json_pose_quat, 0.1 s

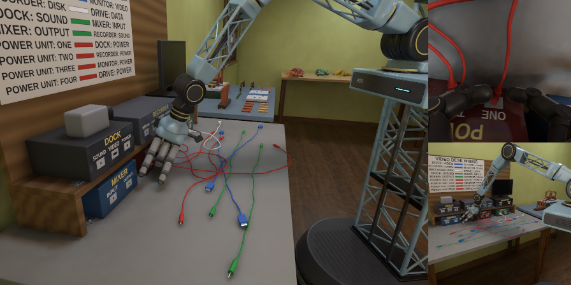R 924 44 27, 38 -2 -92, 14 99 4, 18, tips 0 -22 157, 30 125 157, 0 19 160, -30 123 159. Camera 848 884 421, -12 -93 -35, -99 12 2
{"arm": {"position": [0.924, 0.044, 0.027], "rotation": [0.195, 0.074, 0.978, 0.004], "gripper": 0.018, "thumb": [0.000, -0.022, 0.157], "index": [0.030, 0.125, 0.157], "middle": [0.000, 0.019, 0.160], "ring": [-0.030, 0.123, 0.159]}}

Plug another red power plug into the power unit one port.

{"arm": {"position": [0.914, 0.046, 0.022], "rotation": [0.177, 0.096, 0.979, -0.024], "gripper": 0.019, "thumb": [0.000, -0.023, 0.158], "ring": [-0.030, 0.125, 0.157]}}
